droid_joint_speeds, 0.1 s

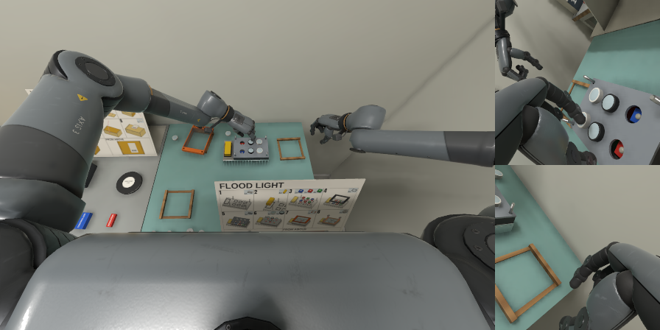R joints 60 86 -98 111 40 -18 51, 553 -304 126, 1 -1 -100, 91 41 0, 22, tips 17 20 123, 26 73 125, 6 44 75, -13 40 66. L joints 86 34 -130 71 20 36 32, 580 -2 94, 23 -22 -95, 38 92 -12, 23, tips 17 -18 124, 26 -72 125, 6 -43 69, -13 -41 61. Torso joints 752. Base. Head 0 62. Camera 115 -1 688, 47 0 -88, 0 -100 0

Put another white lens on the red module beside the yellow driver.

[0.00, 0.00, -0.01, -0.02, 0.02, 0.02, -0.02, 0.77, 0.000, 0.000, 0.000, 0.000, 0.000, 0.000, 0.000, 0.000, 0.000, 0.000, 0.000, 0.000, 0.01, 0.21, -0.04, 0.09, 0.33, -0.48, 0.66, 0.76, 0.000, 0.000, 0.000, 0.000, 0.000, 0.000, 0.000, -0.003, 0.011, 0.000, 0.000, 0.000, 0.000, 0.000, 0.000, 0.00, 0.00, 0.00]
